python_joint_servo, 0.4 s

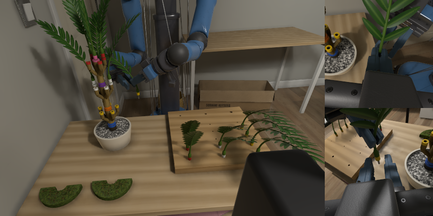R joints 31 -11 124 61 -76 -58, 492 -240 896, 78 52 -34, 56 -83 0, 22. L joints -27 43 61 58 -99 -78, 524 -216 926, -39 -74 -55, -89 46 1, 4. Torso joints 578. Base. Camera 1266 -165 1264, -84 6 -55, 11 99 -6
right.servo_j([0.535, -0.184, 2.167, 1.062, -1.334, -1.019])
right.gripper.move(0.022)
left.servo_j([-0.464, 0.759, 1.066, 1.010, -1.724, -1.359])
left.gripper.move(0.004)
torso.move(0.578)
base.move(0.000, 0.000, 0.000)

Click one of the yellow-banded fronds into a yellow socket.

right.servo_j([0.535, -0.183, 2.166, 1.061, -1.334, -1.017])
left.servo_j([-0.475, 0.786, 1.022, 1.009, -1.730, -1.383])
left.gripper.move(0.000)
